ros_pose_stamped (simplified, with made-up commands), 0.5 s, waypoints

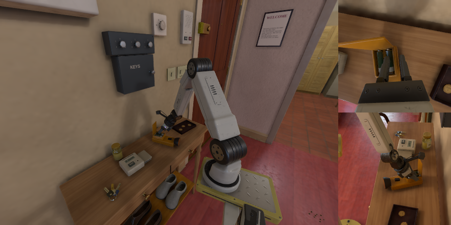R 514 -254 64, 60 4 -80, 5 -100 -1, 22. Camera 148 397 586, 37 -81 -45, -91 -42 0
pose: {position: {x: 0.5140, y: -0.2537, z: 0.0644}, orientation: {x: -0.948, y: -0.021, z: -0.317, w: 0.012}}
gripper: {position: 0.0221}

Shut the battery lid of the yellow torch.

pose: {position: {x: 0.5230, y: -0.2374, z: 0.1230}, orientation: {x: -0.932, y: -0.026, z: -0.363, w: 0.009}}
gripper: {position: 0.0077}
